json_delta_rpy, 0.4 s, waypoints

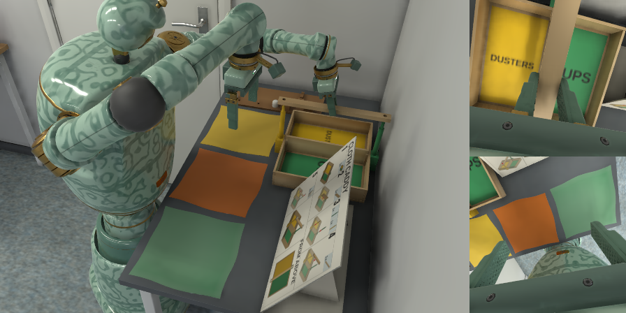R 412 11 398, 0 0 -100, 0 -100 0, 110. L 568 376 207, 29 4 -96, 12 -99 0, 25. Base. Camera 714 -743 971, -30 69 -66, 92 39 0

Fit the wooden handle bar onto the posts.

{"right": {"position": {"x": -0.1, "y": 0.0, "z": 0.0}}, "left": {"position": {"x": -0.6, "y": -0.5, "z": -9.2}, "rotation": {"roll": 0.2, "pitch": -0.4, "yaw": 0.0}, "grip": 0.00}, "base": {"forward": 0.1, "left": -0.1, "turn_left": 0.0}}
